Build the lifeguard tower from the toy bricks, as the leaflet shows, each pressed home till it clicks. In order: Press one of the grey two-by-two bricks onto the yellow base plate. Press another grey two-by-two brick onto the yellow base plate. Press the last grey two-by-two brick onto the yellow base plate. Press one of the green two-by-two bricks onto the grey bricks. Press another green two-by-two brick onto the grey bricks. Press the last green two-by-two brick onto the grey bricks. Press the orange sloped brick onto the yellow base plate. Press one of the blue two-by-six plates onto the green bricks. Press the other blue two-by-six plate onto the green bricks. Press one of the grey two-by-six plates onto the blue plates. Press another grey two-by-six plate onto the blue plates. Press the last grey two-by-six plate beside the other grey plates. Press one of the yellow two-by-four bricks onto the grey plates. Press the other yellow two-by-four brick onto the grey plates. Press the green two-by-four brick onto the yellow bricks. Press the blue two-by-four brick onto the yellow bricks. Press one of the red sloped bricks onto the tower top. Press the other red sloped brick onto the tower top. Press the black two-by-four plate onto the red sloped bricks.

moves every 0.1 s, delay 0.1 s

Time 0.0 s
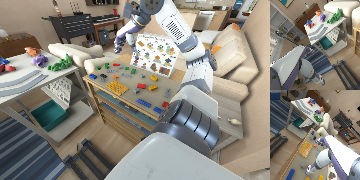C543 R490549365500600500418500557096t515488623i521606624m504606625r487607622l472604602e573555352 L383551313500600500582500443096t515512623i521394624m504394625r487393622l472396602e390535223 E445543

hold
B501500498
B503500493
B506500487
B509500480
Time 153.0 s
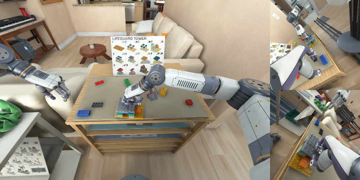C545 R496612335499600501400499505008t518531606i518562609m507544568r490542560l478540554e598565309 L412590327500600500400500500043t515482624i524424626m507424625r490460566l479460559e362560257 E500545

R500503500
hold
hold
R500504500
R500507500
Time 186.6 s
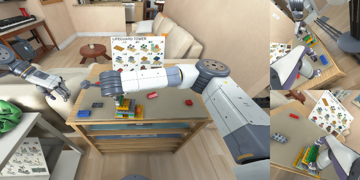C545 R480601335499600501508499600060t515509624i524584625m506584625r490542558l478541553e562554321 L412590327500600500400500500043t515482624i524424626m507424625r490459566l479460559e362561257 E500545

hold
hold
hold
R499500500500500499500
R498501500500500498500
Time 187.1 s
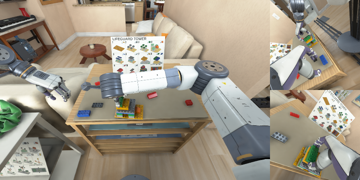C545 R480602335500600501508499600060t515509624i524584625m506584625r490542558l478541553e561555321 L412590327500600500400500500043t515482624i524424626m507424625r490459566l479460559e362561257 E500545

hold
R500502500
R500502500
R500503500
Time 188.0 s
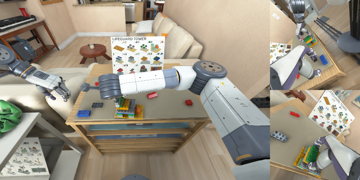C545 R480603335501600501508499600060t515509624i524584625m506584625r490542558l478541553e560555321 L412590327500600500400500500043t515482624i524424626m507424625r490459566l479460559e362560257 E500545

R500508500t503527496i498486499m500487498
R500510500t503534494i498482498m500484497
R500511500t503534493r499501499l500500499
Rt503535493i499481498m499483497
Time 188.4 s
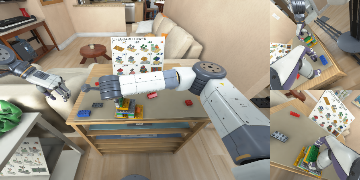C545 R480604336501600502508498600058t515510624i523583625m506583625r490542558l478541553e560556321 L412590328500600500400500500043t515482624i524424626m507424625r490459566l479460559e362561258 E500545

R500507501t502527496i499486499m500487498r500501499
R500503501t501509500i500495500m500496500r501500500
R500501500t500499500i500501500m500501500r501499501l500500501
R500500500t500497500i500504500m500503500
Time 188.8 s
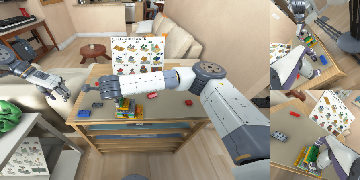C545 R480604336501600501508499600059t515509624i523583625m506583625r490543557l478541552e560556321 L412590328500600500400500500043t515482624i524424626m507424625r490459566l479460559e362561257 E500545

R500499500t500496500i500505500m500505500
R500495500t500495500i500506500m500506500r500499504l501499503
R500491500i500503500m500504500l500499503
R501489502t500498500m500501500r499499503l500500503
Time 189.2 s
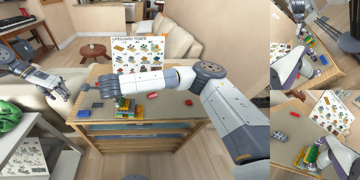C545 R480603335501600501508499600069t515505624i524589625m506589625r491541560l478541554e560556321 L412590327500600500400500500043t515482624i524424626m507424625r490459566l479460559e362560257 E500545

R501489505r499500502l500499504
R501491513t500501500r499500502
R502494520499500500500r500500502l501499503e504495500
R502498524499500501500r500500502e506496500 Le500500501
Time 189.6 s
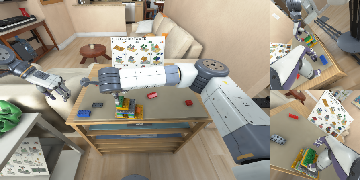C545 R480599339501600501508499600071t515504624i524590625m506589625r490541563l478539558e561554321 L412590328500600500400500500043t515482624i524424626m507424625r490459566l479460559e362561257 E500545

R502502522r500500502
R501506514r500500502
R500506507
R500511501
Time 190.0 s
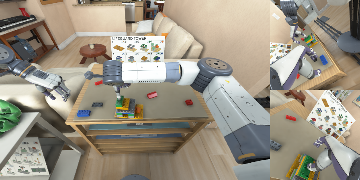C545 R481599346500600500508500600070t515504624i523590625m506589625r490541565l479539559e562553320 L412590327500600500400500500043t515482624i524424626m507424625r490459566l479460559e362560257 E500545

R501515500
R501520499
R501523500t501501501
R500524499t502501501
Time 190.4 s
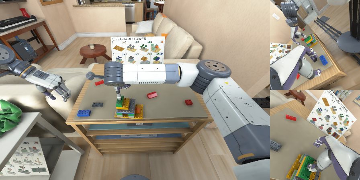C545 R480601347499600499508501600071t514504624i523590625m506589625r490541565l479539559e562555321 L412590328500600500400500500043t515482624i524424626m507424625r490459566l479460559e362560258 E500545

R501522499
R501516498502500498500t503502501
R501508499
R500500499
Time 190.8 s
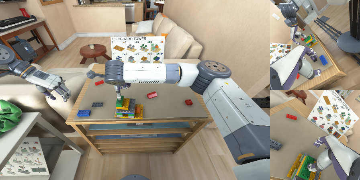C545 R481601347499600496508504600070t514504624i524590625m506589625r490541565l479539559e563555321 L412590328500600500400500500043t515482624i524424626m507424625r490459566l479460559e362560258 E500545

R499493499t502501501e498491500
R499492499t502501501
Rt501501500
Rt499500500
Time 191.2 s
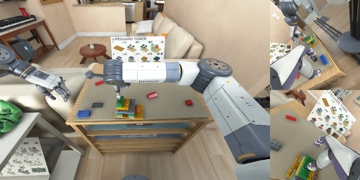C545 R481599346500600499508501600069t517505625i524590625m506589625r490541565l479539559e563553321 L412590327500600500400500500043t515482624i524424626m507424625r490459566l479460559e362560257 E500545

hold
hold
R500498500t499499500 L501502500t500512500i500488500m500488500
R501494500 L504506500t500516500i500484500m500484500
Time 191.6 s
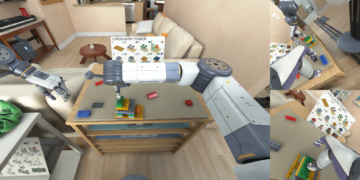C545 R481599346500600500508500600070t516505625i524590625m506589625r490541565l479539559e562553321 L412590327500600500400500500043t515482624i524424626m507424625r490459566l479460559e362560257 E500545

R506487502 L510515501500499500500
R514480504500502500500 L517524502
R530477508500504500500 L523533503500498500500
R545479511500505500500 L526537503500497500500
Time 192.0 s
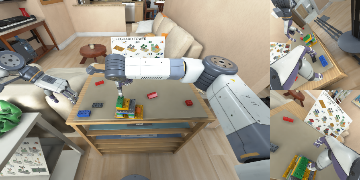C545 R485593347500600500510500600070t515504625i524590625m506589625r490541565l479539559e565551320 L417598328500600500400500499074t515498624i524409626m507409625r490459566l479460559e362562258 E500545

R556485514500506500500e546493490 L525535502500497500500
R561492515500508500500e550494486 L522529502501498500500
R563497515500508500500 L514519501
R562500514500507500500 L507510500
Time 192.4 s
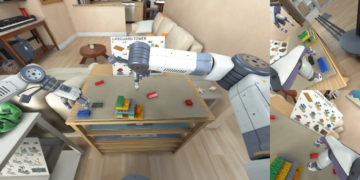C545 R508587353500600500519500598070t515504625i523590625m506589625r490541565l479539559e582547316 L426610329500600500400500496075t515498624i524408626m507409625r490459566l479460559e363566260 E500545

R563501515500507500500
R561504515500508499500e541502477
R554505513500507499500
R545505511500506500500
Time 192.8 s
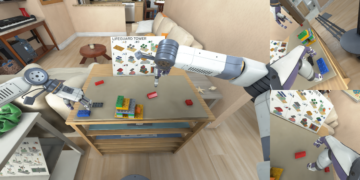C545 R533588359500600500530500596070t515504625i523590625m506589625r490541565l479539559e602549308 L427612329500600500400500495075t515498624i524408626m507409625r490459566l479460559e364567261 E500545

R530505507
R517503504500502500500
hold
hold
